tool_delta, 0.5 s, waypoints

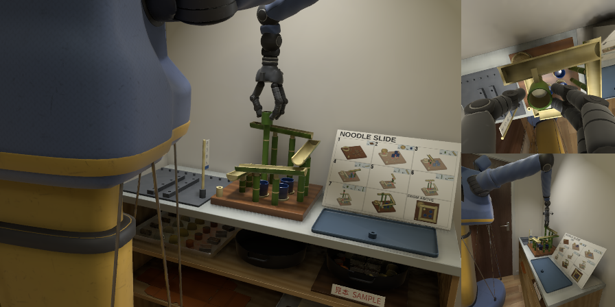R 145 220 1517, 0 100 0, 74 0 -67, 47, tips 0 -35 177, 15 33 178, -15 35 178. Base. Camera 1341, 1 24 97, 100 -3 0

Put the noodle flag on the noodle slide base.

R499499482499501501504t500498500i500502500m500502500 B500500500
